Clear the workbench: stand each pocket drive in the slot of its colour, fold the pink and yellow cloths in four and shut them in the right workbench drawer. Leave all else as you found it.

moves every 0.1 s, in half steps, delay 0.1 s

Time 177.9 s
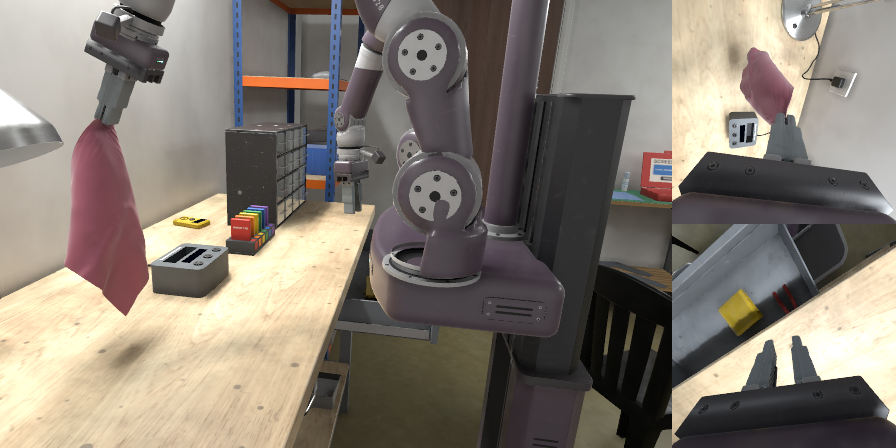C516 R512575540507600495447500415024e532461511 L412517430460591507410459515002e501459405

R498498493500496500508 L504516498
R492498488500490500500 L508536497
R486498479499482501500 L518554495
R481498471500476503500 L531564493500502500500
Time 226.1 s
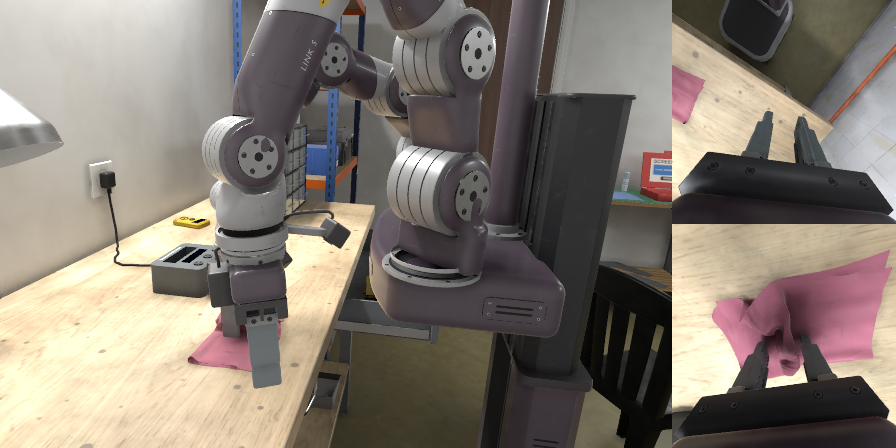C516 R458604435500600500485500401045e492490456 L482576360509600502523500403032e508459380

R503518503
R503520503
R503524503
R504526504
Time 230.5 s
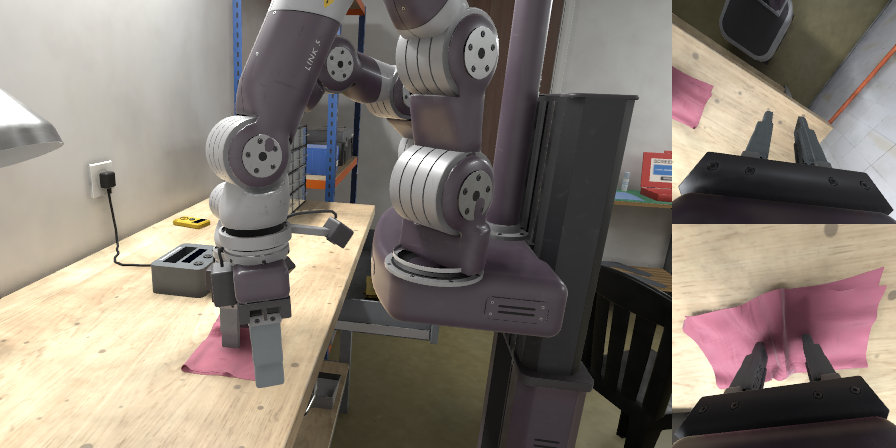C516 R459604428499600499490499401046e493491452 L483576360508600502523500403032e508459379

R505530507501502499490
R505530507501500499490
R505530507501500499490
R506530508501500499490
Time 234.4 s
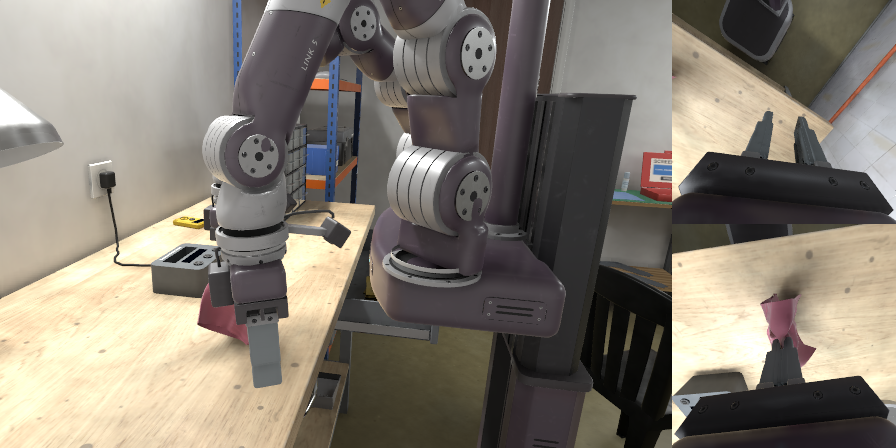C516 R460577428499600500490500401003e503475459 L482576360509600502523500403032e508459380

R501490501
hold
hold
hold
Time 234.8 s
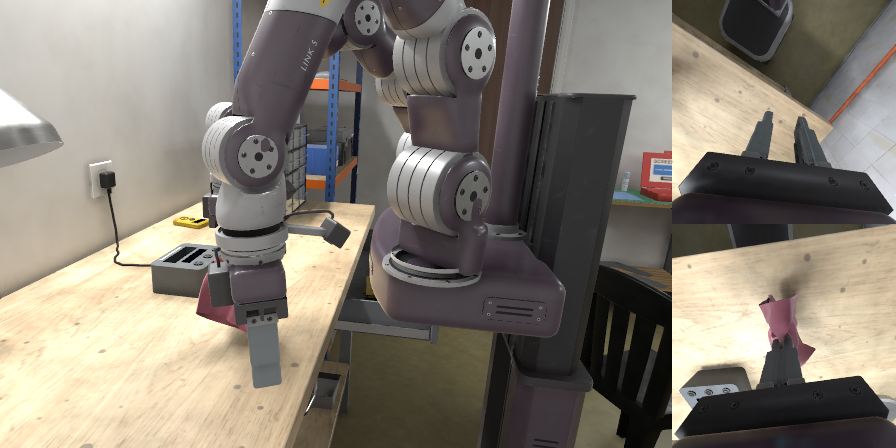C516 R460573428500600500490500401003e504473459 L482576360509600502523500403032e508459380

hold
hold
hold
hold
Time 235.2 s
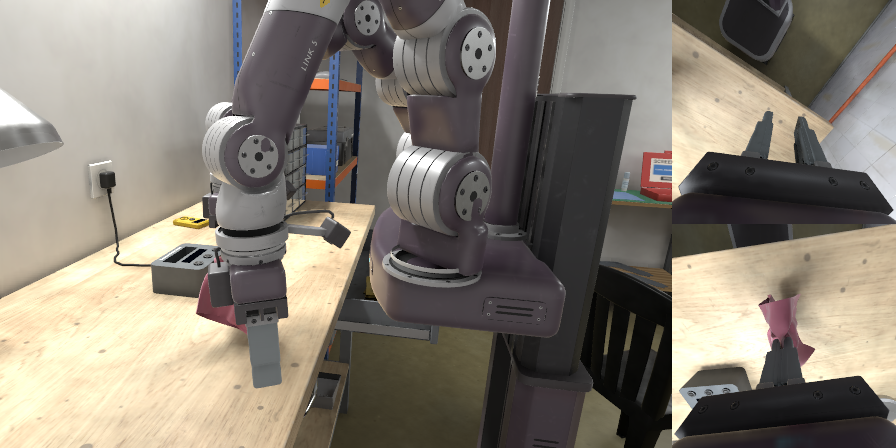C516 R460574428500600500490500401003e504473459 L482576360509600502523500403032e508459380

hold
R506488522500496500500
R509476546500492500500
R514472570500490500500
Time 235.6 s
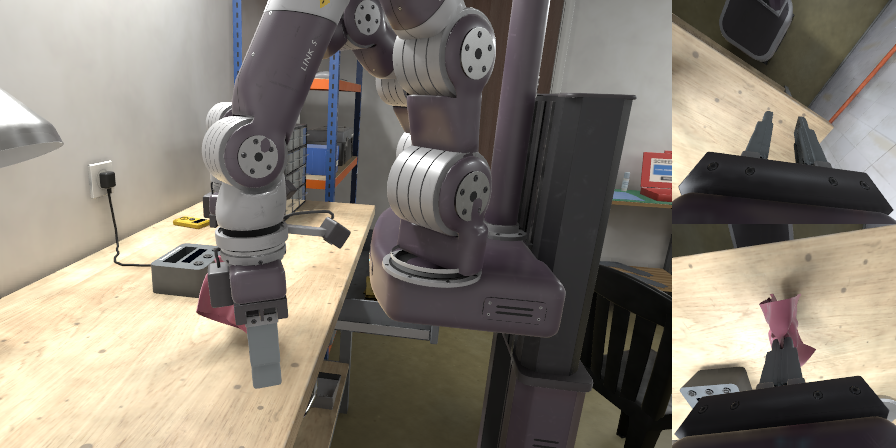C516 R460573430500600500491500400003e504472460 L482576360509600502523500403032e508459380

R517472587500488500500
R519476591501488499500
R522482586501490499500
R518490569501492499500
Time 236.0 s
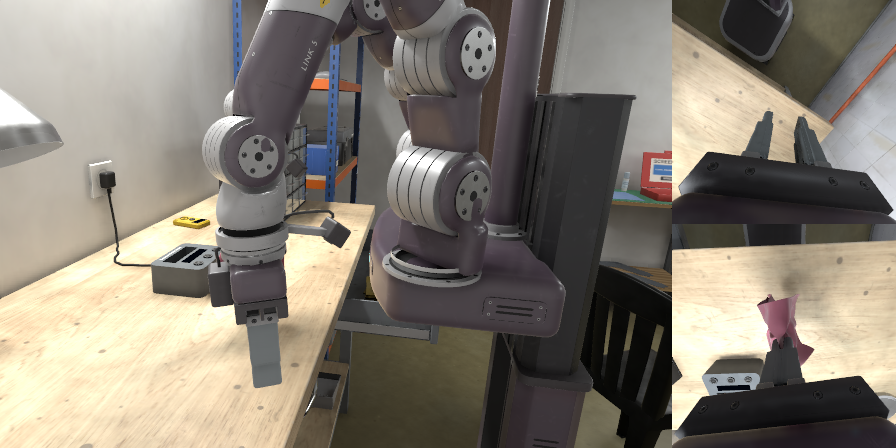C516 R463567446499600499499499400003e510465471 L482576360509600502523500403032e508459379

R515494549503494500500
R508496527
R505498510
hold
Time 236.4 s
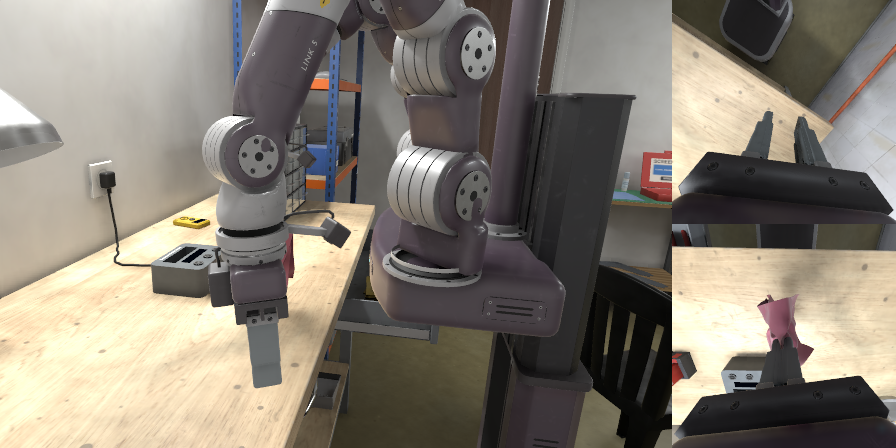C516 R465566457500600500504500400003e513462476 L482576360509600502523500403032e508459379

hold
hold
hold
B499497498
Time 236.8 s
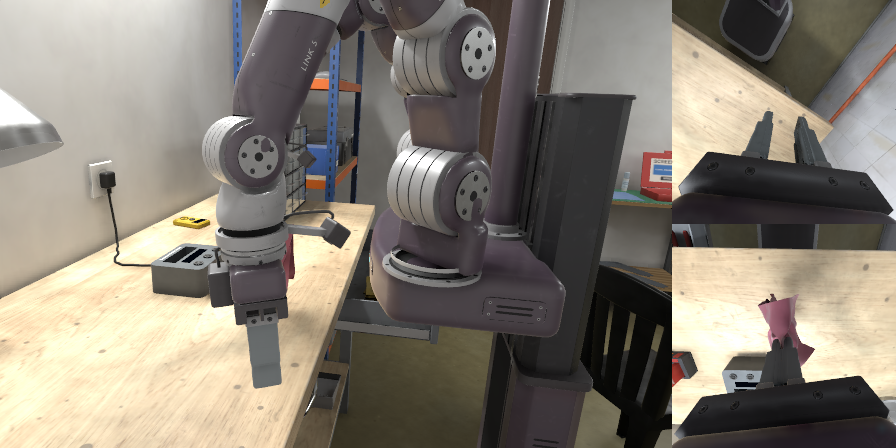C516 R465566457500600500503500400003e513462476 L482576360509600502523500403032e508459379

B497489494
B493478488
B490468482
B487460476
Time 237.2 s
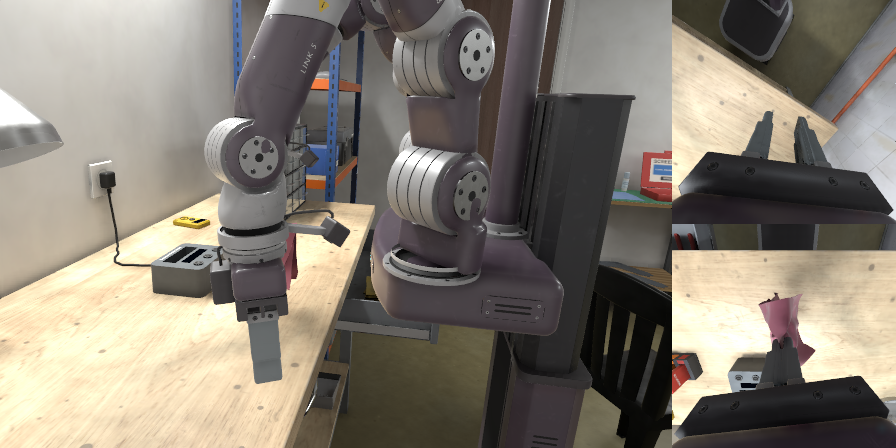C516 R467566462500600501502501400003e516462481 L482576364509600503521501402032e509459385

B484452472
B482445468
B480440465
B479438463
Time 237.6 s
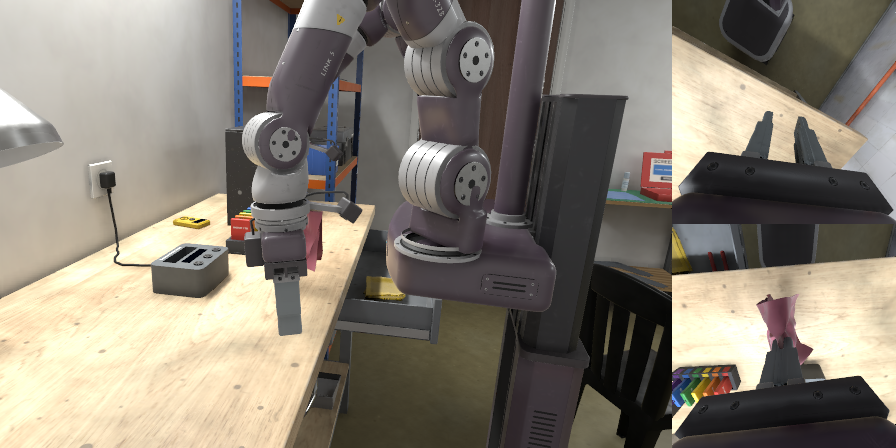C516 R480566489500600500494500400003e529462503 L487576390509600501513500401032e515459407

B478436463
B478436463
B479438464
B480442465
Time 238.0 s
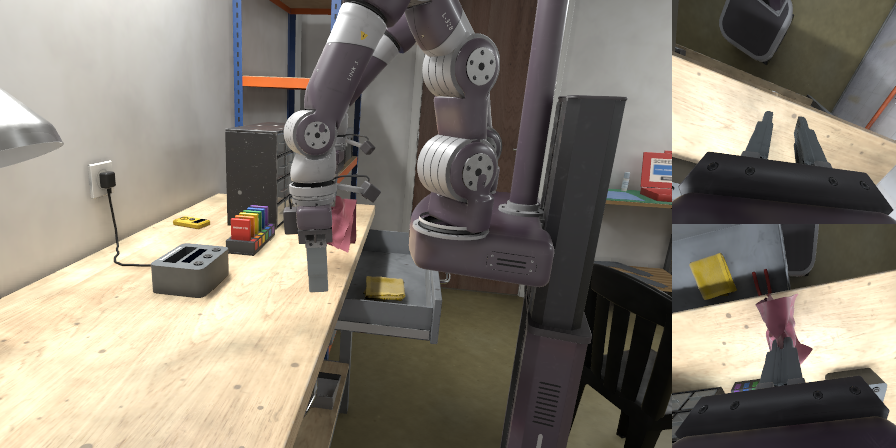C516 R500566522500600500483500402003e551462530 L496576423509600500502500400032e525459437

B482446468
B484452472
B487461477
B490470482
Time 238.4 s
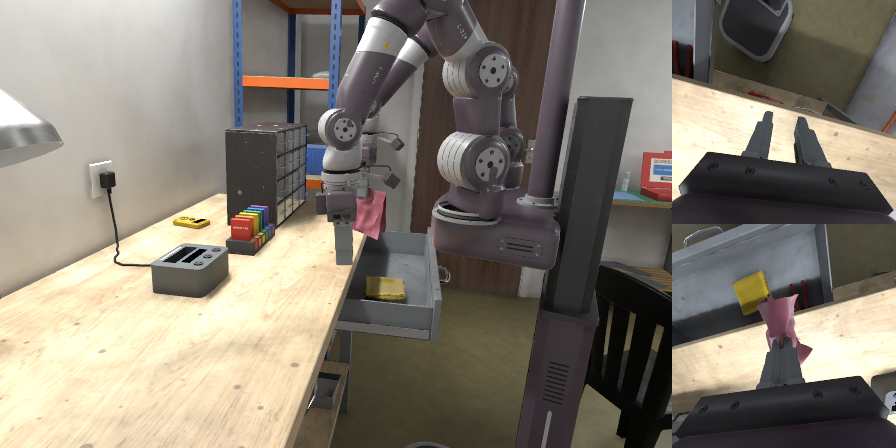C516 R521566549500600500473500404003e571462552 L507576451509600499493500400032e537459461

B494479488
B497489494
hold
hold
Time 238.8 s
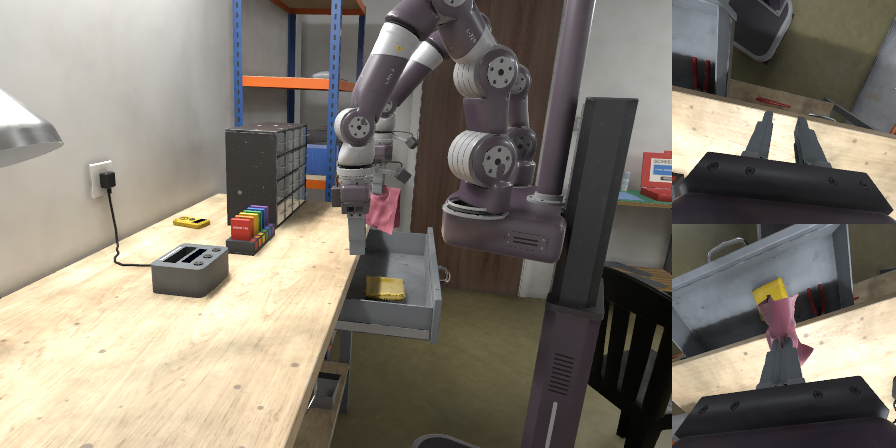C516 R530566559500600500469500405003e580462560 L513576462509600499489500401032e543459471

hold
hold
hold
hold
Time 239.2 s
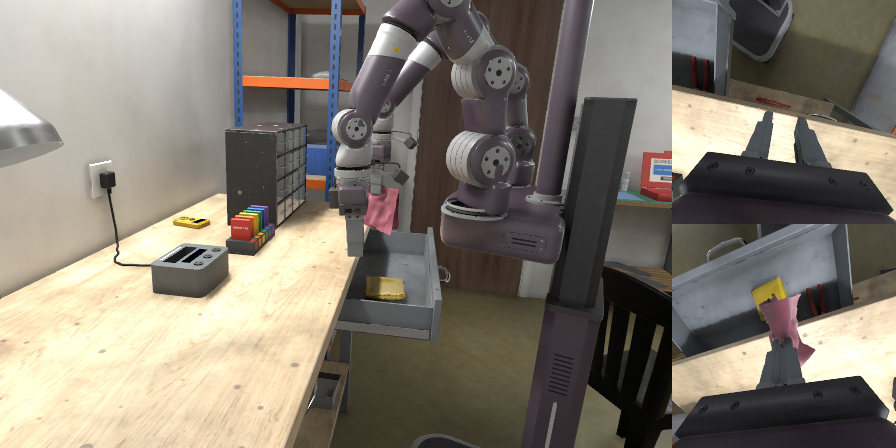C516 R529566558500600500469500405003e580462560 L512576461509600499489500401032e543459471

hold
hold
hold
hold
